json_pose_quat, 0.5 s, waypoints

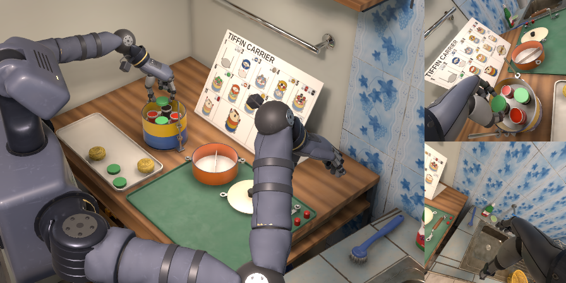R 569 -228 392, 0 0 -100, 100 0 0, 96, tips 15 -12 123, 21 106 124, 4 106 125, -13 107 122, -28 104 102. L 551 509 142, 1 -2 -100, -86 52 -1, 22, tips 15 -21 124, 15 -71 125, 7 -45 63, -10 -42 56, -22 -42 51. Base. Camera -93 -1064 1332, 36 69 -63, 88 -47 -1
{"right": {"position": [0.569, -0.228, 0.392], "rotation": [0.000, 0.707, 0.707, 0.000], "gripper": 0.096, "thumb": [0.015, -0.012, 0.123], "index": [0.021, 0.106, 0.124], "middle": [0.004, 0.106, 0.125], "ring": [-0.013, 0.107, 0.122], "little": [-0.028, 0.104, 0.102]}, "left": {"position": [0.551, 0.509, 0.142], "rotation": [0.001, 0.492, -0.871, 0.009], "gripper": 0.022, "thumb": [0.015, -0.021, 0.124], "index": [0.015, -0.071, 0.125], "middle": [0.007, -0.045, 0.063], "ring": [-0.010, -0.042, 0.056], "little": [-0.022, -0.042, 0.051]}, "base": [0.000, 0.000, 0.000]}

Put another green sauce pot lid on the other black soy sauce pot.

{"left": {"position": [0.567, 0.519, 0.114], "rotation": [-0.002, 0.499, -0.866, 0.007], "gripper": 0.007, "thumb": [0.016, -0.033, 0.122], "index": [0.016, -0.060, 0.122], "ring": [-0.011, -0.042, 0.057]}}
